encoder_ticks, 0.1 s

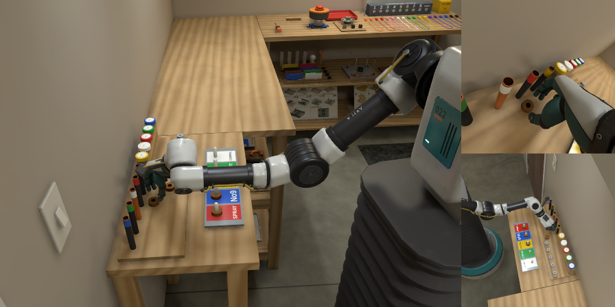R joints 40 5 54 -31 -68 68, 634 -366 54, 14 -2 -99, 45 -89 8, 37, tips 15 21 125, 24 73 126, 7 72 125, -10 41 65, -22 39 59. Torso joints 409. Base. Camera 544 519 784, -12 -81 -57, -99 17 -3
2500,2100,2663,1692,1269,2827,37,15,21,125,24,73,126,7,72,125,-10,41,65,-22,39,59,409,0,0,2048

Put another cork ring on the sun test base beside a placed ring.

2517,2095,2614,1674,1303,2853,37,15,21,124,24,73,126,7,72,125,-10,41,66,-21,39,59,409,0,0,2048
